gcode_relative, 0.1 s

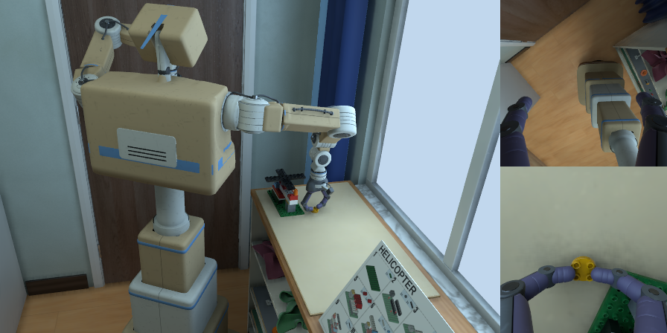R 319 -455 886, 0 0 -100, -73 69 0, 17, tips 0 -18 130, 0 16 131. L 374 166 1182, 0 0 -100, 0 -100 0, 126, tips 0 75 146, 0 -74 147. Base. Camera -1194 -644 1857, 85 25 -46, 30 -95 3

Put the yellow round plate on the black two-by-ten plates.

T1 G91 G1 X0.5 Y-0.2 Z17.2 A0.0 B0.0 C0.0 S2.1
